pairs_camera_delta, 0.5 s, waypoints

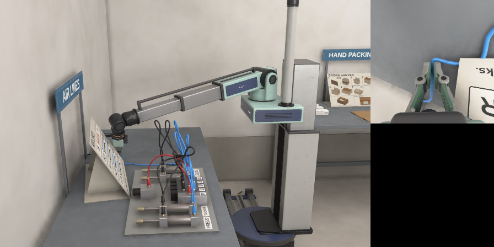R -353 160 2061, -6 73 68, 2 69 -73, 5. Base. Camera 1591, -1 -96 -28

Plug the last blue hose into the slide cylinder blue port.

position x=+0 y=-1 z=+3 rotation rx=+4.7 ry=-1.8 rz=-0.5 grip=-5 | base forward=+0 left=+0 turn_left=+0.0
